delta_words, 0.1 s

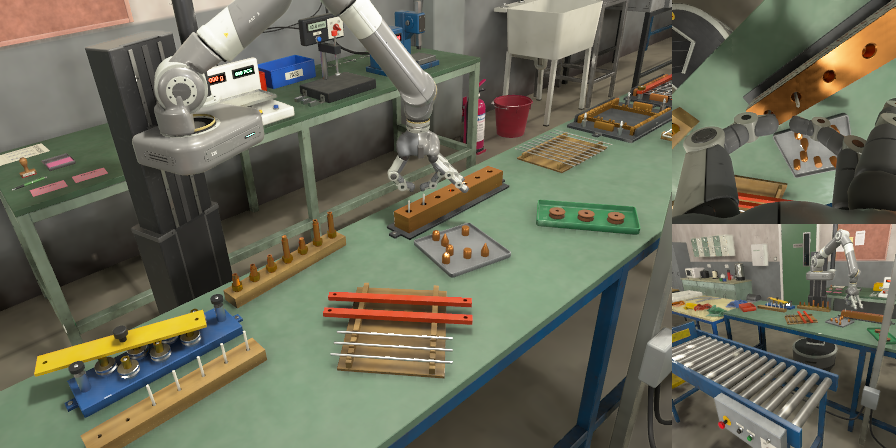R 165 691 1355, -2 100 0, 100 2 -1, 12, tips 0 -19 158, 30 124 158, 0 17 160, -30 124 158. Base. Camera 801, -4 50 87, 100 9 0

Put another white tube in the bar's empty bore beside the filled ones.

R left 29 near 33 tipaway 0 open 3t500498500i500501499m500502500r500501499 B500500500
